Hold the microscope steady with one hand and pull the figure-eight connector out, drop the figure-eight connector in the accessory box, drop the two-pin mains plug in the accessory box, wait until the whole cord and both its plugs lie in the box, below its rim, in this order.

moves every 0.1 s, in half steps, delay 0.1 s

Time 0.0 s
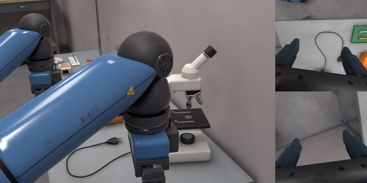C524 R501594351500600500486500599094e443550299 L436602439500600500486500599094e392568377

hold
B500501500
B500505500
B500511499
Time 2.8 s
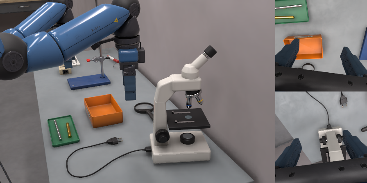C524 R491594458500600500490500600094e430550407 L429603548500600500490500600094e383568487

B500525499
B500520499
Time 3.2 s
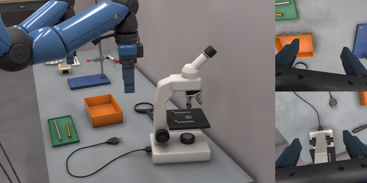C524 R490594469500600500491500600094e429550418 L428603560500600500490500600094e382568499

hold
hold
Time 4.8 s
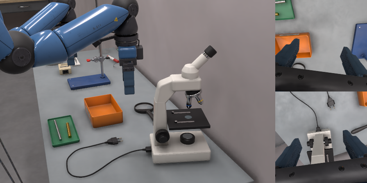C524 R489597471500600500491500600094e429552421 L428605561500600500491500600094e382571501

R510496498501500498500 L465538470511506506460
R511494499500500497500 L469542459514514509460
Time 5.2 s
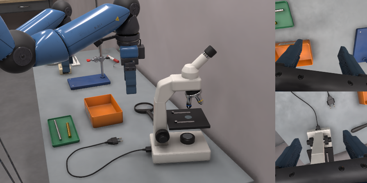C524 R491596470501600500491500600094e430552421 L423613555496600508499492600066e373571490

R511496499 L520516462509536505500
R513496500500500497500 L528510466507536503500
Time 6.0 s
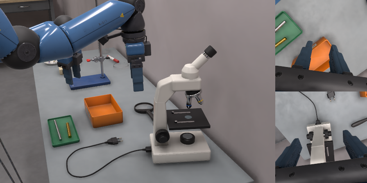C524 R497594470504600500491500600094e432550422 L432618539499597523548481585040e364570487

R517492498501500496500 L529510464507536503500
R517492498 L528510466506536502500
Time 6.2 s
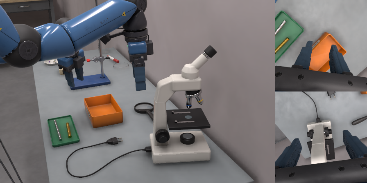C524 R498593469505600500491501600094e433549422 L436619535501597526560479577040e363570487

R517492498500500497500 L529510464506536502500
R517492498501500496500 L529510464507536503500
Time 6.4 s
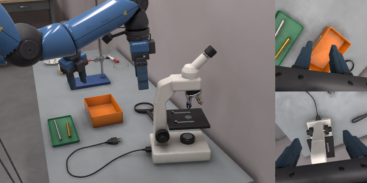C524 R500592469506600500492500600094e434548422 L439621531503596528570478568040e362570488

R517492498 L529508464507536503500
R518492497500500497500 L530508463506536502500
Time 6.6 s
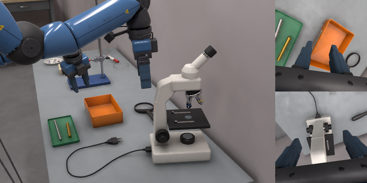C524 R502592469508600500492500600094e435548422 L442622527506595530579477557040e361570489

R518492497500500497500 L530510463506536502500
R517492498 L529510464509536502500
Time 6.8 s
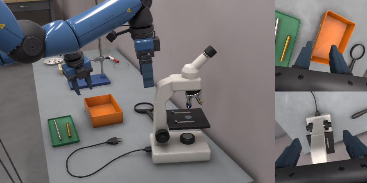C524 R504591469508600500492500600094e436547422 L445623523509594532587477544040e361570491

R516494500500502497500 L529510464507536503500
R516494500501502496500 L530508463507536503500
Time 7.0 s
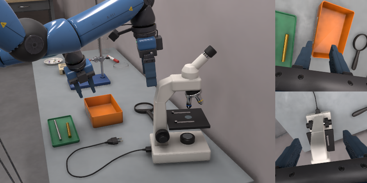C524 R506590469509600501492500600094e437546422 L448624519512593534592477531040e362570492

R517492498501500496500 L529508461506536502500
R517492498 L529510461506536502500
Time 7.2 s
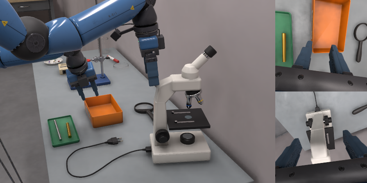C524 R508589469511599501493500600094e438545423 L452625515516593535596477517040e363570493

R517492498500500497500 L529510464507536503500
R515492497 L530508463507538503500
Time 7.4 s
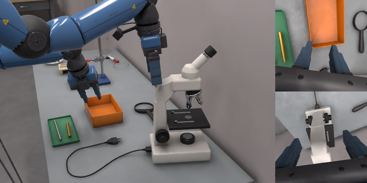C524 R510589468512599501492500600094e439544423 L455626511519592534598478503040e364571493

R515492497500500497500 L529510461507538503500
R515492497501500496500 L529510461506536502500
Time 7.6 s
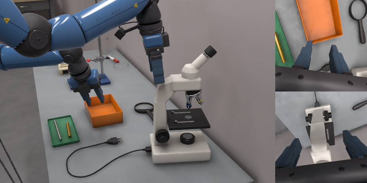C524 R512588468513599501492500600094e440543423 L458627507523591534597480489040e365571494

R514494499 L529508461506536502500
R514494499 L530508463507536503500
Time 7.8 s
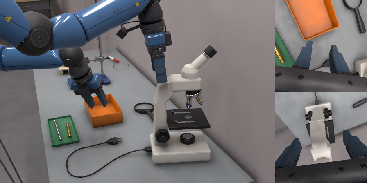C524 R514587468514599501492500600094e440543423 L462628503527590533595482475040e367571494

R511494499500500497500 L529510461507536503500
R511494499 L529510461506536502500
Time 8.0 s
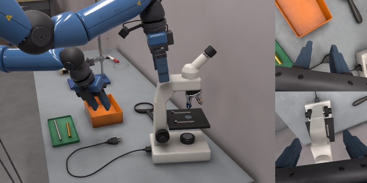C524 R515586468514599501492500600094e441542423 L465629499530590532591484461040e369571494

R511494499501502498500 L529510461506536502500
R511494499501502498500 L529510461507536503500
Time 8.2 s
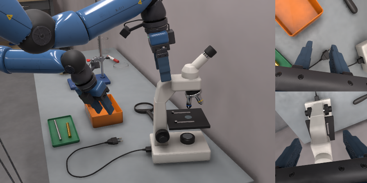C524 R516586468515599501492500600094e442541423 L468631494533589530585486449040e371571494

R511494499500500497500 L529508461507536503500
R513494497 L529508461507536503500
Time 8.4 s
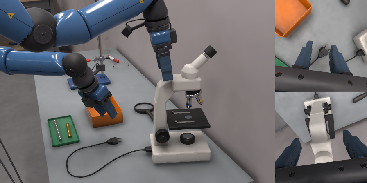C524 R518585468516599501493500600094e442541423 L471632490536589528577489437040e373571494

R513494497500500497500 L527510460507536503500
R511496499 L528510459506536502500
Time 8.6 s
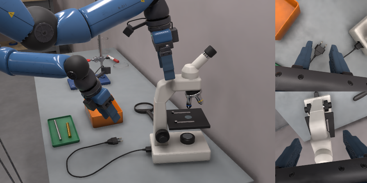C524 R519585467517599501493500600094e443540423 L476633485539589525565493424040e377571492

R508496499 L527510460506536502500
R506496499501500498500 L529508461507536503500
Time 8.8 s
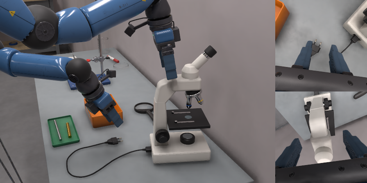C524 R520584467518598501493500600094e444539424 L478634481541588523557495418040e378571492

R506496499 L527508460507536503500
R506496499 L528508459506536502500
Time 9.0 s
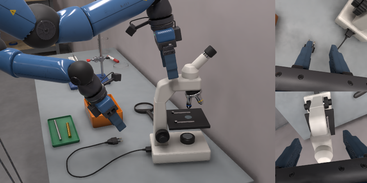C524 R521584467518598501493500600094e444539423 L481635477542588520545498411040e381571491

R508496499 L526510462507536503500
R508496499500500497500 L525508466506532502500
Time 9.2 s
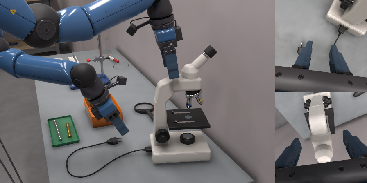C524 R522584467518598501493500600094e445538423 L484636472544588516532501405040e384571490

R506498499 L521508471506528502500
R504498501 L514506476504522501500
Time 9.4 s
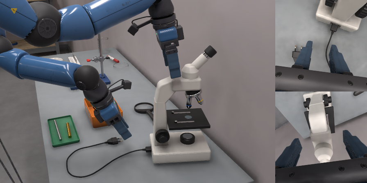C524 R523583467519598501493500600094e445538424 L487637469545588513520504402040e387570489

R506496499 L511502480503516500500
L506500489502510501500
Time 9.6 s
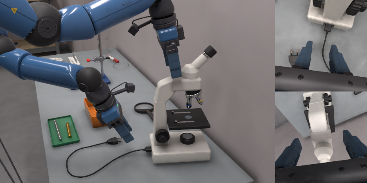C524 R524583467520598501493500600094e445538424 L489638466545589511511506401040e389570488

hold
hold
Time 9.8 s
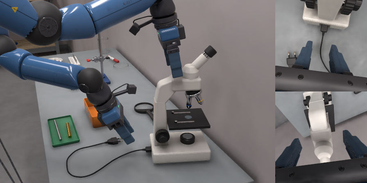C524 R524583467520598501493500600094e446537424 L490638464545589509507507400040e390570487

hold
R503518500500500500476 L516518503501498496494
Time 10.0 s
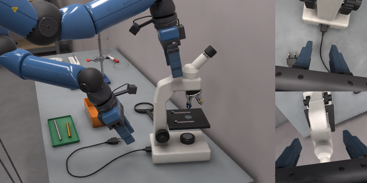C524 R524583467520598501493500600094e446537424 L490638464545589509506507400040e390570487

R506536499 L533536504501500493500
R507542501501502498500 L540538501499500492500
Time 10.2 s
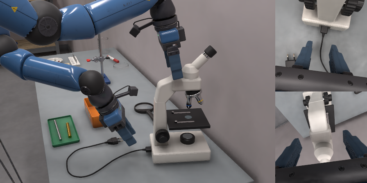C524 R524587467520598501493500600087e446537424 L493642465548587510507507400040e393569486

R509540502 L537534502499500492500
R506534499 L529530503501500493500
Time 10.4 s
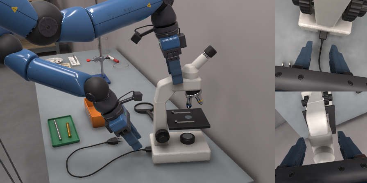C524 R525590467520598502494500600070e446537423 L497645465550586509507507400036e395569486

R503522500500500500470 L523526503501500493500
R500510500 L519522502
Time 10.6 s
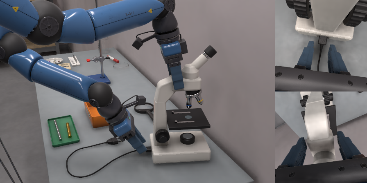C524 R526594467520598501494500600063e446537423 L500649465552585510507507401034e399568485

L516518500499500494500
R499504502 L510510500
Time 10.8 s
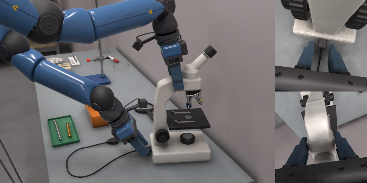C524 R526594467520598501494500600058e446536424 L502651465553584510507507401034e402567484

hold
hold
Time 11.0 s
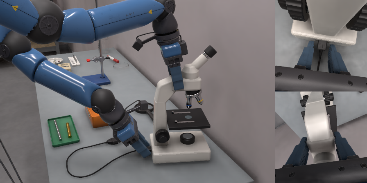C524 R526594467520598501494500600058e446536424 L502652465554583510508507401034e403566483

L500500500500500500466
hold
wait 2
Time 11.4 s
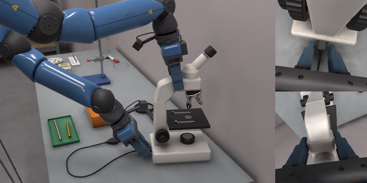C524 R526594467520598501494500600058e446536424 L502652465554583510508507401034e404566483

hold
hold
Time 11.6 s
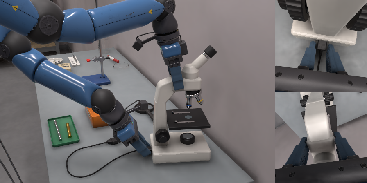C524 R526594467520598501494500600058e446536424 L502652465554583510508507401020e404566483

hold
R499508502
R500512503 L497500500
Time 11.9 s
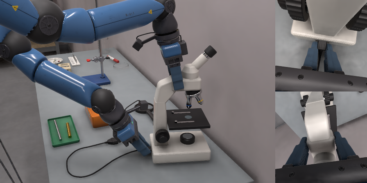C524 R526594467520598501494500600058e447536424 L502652465554583510508507401019e404566483

L493500499
L487500500
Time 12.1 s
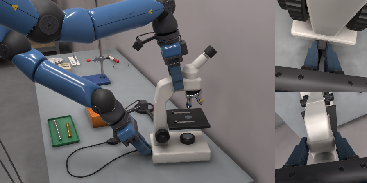C524 R526594467520598501494500600058e447536424 L502652465554583510507507400019e404566483

L483500499
R502512501 L478500498
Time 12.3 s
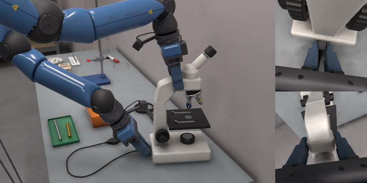C524 R526594467520598501494500600058e447536424 L502652465555583510508507401019e403566483

L473500499
L466500498500502503500
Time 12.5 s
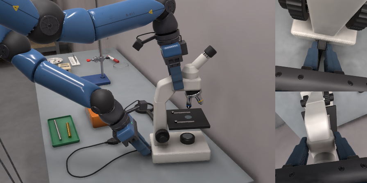C524 R526594467520598501494500600058e447536424 L502652465555583510508507401019e403567483

R502510501 L460500499501500506500
R502506501 L464500497499500507500
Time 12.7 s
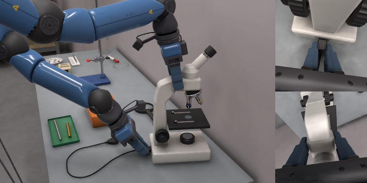C524 R526594467520598501494500600058e447536424 L500652465555583510507507400018e400567484

L486500499
hold
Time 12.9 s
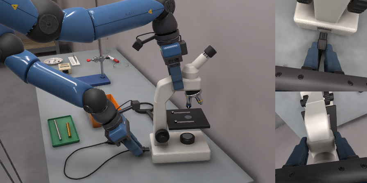C524 R526594467520598501494500600058e447536424 L495652465553585509507507400018e396569485

hold
hold
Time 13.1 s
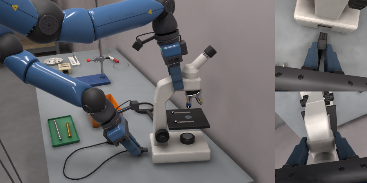C524 R526594467520598501494500600058e446536424 L495652465552585509507507400018e396569485

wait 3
L503500500
hold
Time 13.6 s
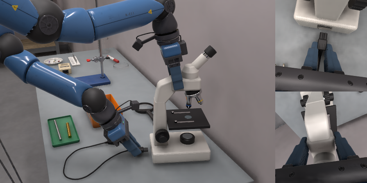C524 R526594467520598501494500600058e447536424 L495652465552585509507506400018e396568485

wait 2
R502500501500500500500
hold
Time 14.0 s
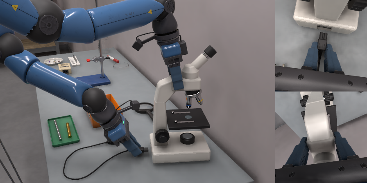C524 R526594467520598501494500600058e447536424 L495652465552585509507506400018e397568485

hold
hold
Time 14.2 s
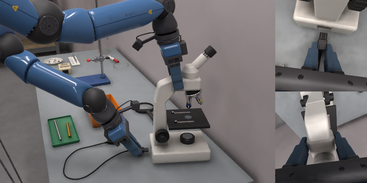C524 R526594467520598501494500600058e446536424 L495652465552585509507506400018e397568485

R500500500
hold
hold
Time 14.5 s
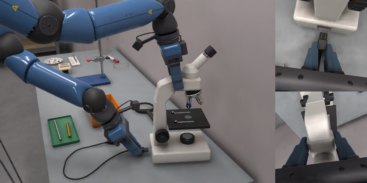C524 R526594467520598501494500600058e446537424 L495652465552585509507506400018e397568485

L500500500
R500500500500500500530 L499498502500498500500
L493486512498490506500
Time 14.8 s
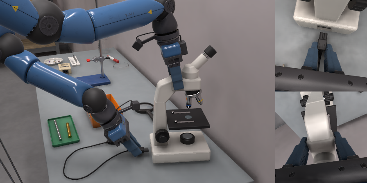C524 R526594467520598501494500600058e446536424 L495652465552585509507506400018e397568485

L486472524495482509500
L481462533493476512500
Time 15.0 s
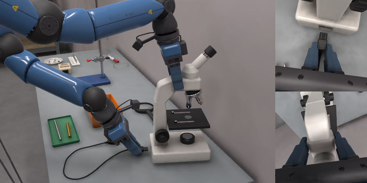C524 R526594467520598501494500600058e446536424 L494650467550586511512505401018e395569486

R500496500 L476456540492470517500
R497482500500498500500 L476452540491468518500
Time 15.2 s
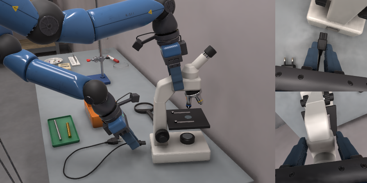C524 R526594467520598501494500600072e446536424 L492647470546588512519504402018e394569487

R493468499 L474454541490468515500
R488460498 L472458544491468514500
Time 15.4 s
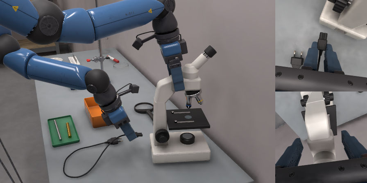C524 R526592467520598501493500600088e446537423 L489640475537592514533501406018e392570489

R489458501 L472462547494466513500
R492464501 L473472553495466509500
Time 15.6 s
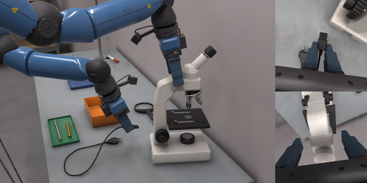C524 R524587467520598502493500600088e445538423 L486636480531594515544500410018e391570490

R493472499 L471484559497464507500
R496486499 L470494563499464504500
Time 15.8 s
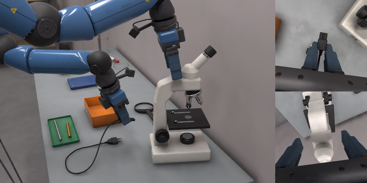C524 R524584467520598502493500600088e445538423 L484633484527595517553500415018e390570490

L470498566500464500500
L469500567500462500500
